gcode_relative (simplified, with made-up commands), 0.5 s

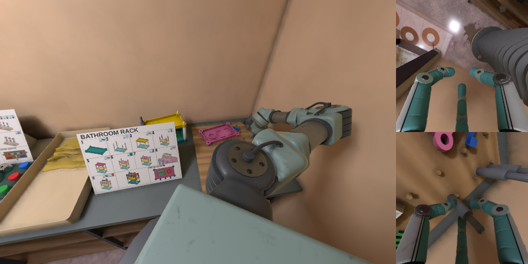R -35 -821 72, -5 -50 -87, -52 -72 45, 33, tips 0 -24 147, 22 13 146, -22 12 147. L 299 324 361, 0 0 -100, 0 -100 0, 34, tips 0 25 146, 21 -12 147, -21 -12 147. Base. Head -67 43. Camera 54 -78 679, 29 -68 -68, -92 -39 0

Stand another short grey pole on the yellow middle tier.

T1 G91 G1 X0.0 Y0.0 Z0.0 A0.0 B0.0 C0.0 S17.3
T1 M100 (thumb) 0.0 7.8 0.0
T1 M100 (index) -5.7 -2.8 0.0
T1 M100 (middle) 5.6 -3.5 0.0
